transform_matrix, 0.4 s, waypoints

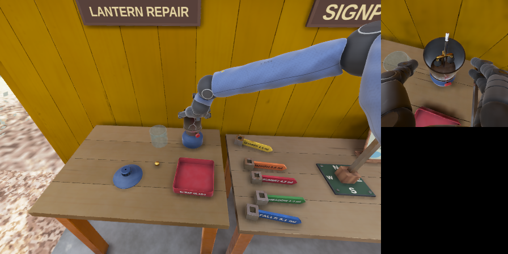R 934 53 243, 70 16 -69, 22 -97 1, 123, tips 0 -74 177, 15 71 178, -15 72 178. Camera 144 3 800, 77 7 -63, 8 -100 0
matrix: 0.675 0.223 0.703 0.934 0.160 -0.975 0.156 0.053 0.720 0.008 -0.694 0.243; gripper: 0.123; thumb: 0.000 -0.074 0.177; index: 0.015 0.071 0.178; middle: -0.015 0.072 0.178

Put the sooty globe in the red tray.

matrix: 0.675 0.223 0.703 0.965 0.154 -0.975 0.162 0.059 0.722 -0.001 -0.692 0.211; gripper: 0.119; thumb: 0.000 -0.072 0.176; middle: -0.015 0.070 0.177
